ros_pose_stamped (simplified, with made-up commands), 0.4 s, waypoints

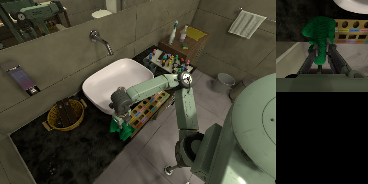R 586 64 179, 0 0 -100, -8 -100 0, 16. Base. Camera 376 284 864, 32 -53 -78, -80 -59 7
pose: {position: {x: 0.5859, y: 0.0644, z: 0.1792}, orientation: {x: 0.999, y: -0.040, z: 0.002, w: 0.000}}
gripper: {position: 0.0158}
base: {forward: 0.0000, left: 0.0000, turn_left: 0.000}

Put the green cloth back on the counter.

pose: {position: {x: 0.5851, y: -0.0784, z: 0.1967}, orientation: {x: 0.999, y: -0.033, z: 0.000, w: -0.001}}
gripper: {position: 0.0084}
base: {forward: 0.0000, left: -0.0001, turn_left: 0.000}
